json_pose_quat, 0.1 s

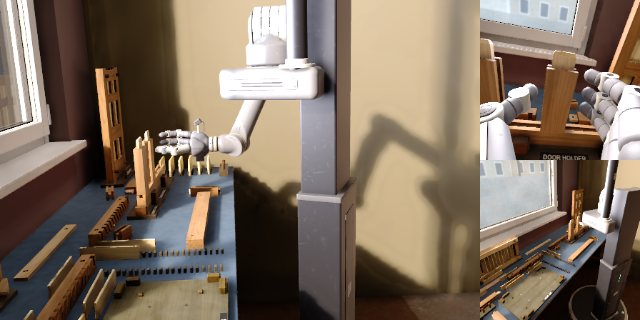R 579 -200 215, 92 38 1, 38 -92 11, 70, tips 0 -48 175, 30 45 178, 0 46 178, -30 45 178. Base. Camera -411 1313 529, 40 -89 -21, -92 -40 -4
{"arm": {"position": [0.579, -0.200, 0.215], "rotation": [0.101, -0.683, -0.173, -0.702], "gripper": 0.070, "thumb": [0.000, -0.048, 0.175], "index": [0.030, 0.045, 0.178], "middle": [0.000, 0.046, 0.178], "ring": [-0.030, 0.045, 0.178]}, "base": [0.000, 0.000, 0.000]}

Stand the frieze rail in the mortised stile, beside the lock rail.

{"arm": {"position": [0.576, -0.198, 0.215], "gripper": 0.069, "thumb": [0.000, -0.045, 0.175], "index": [0.030, 0.043, 0.178], "middle": [0.000, 0.043, 0.178], "ring": [-0.030, 0.043, 0.178]}}
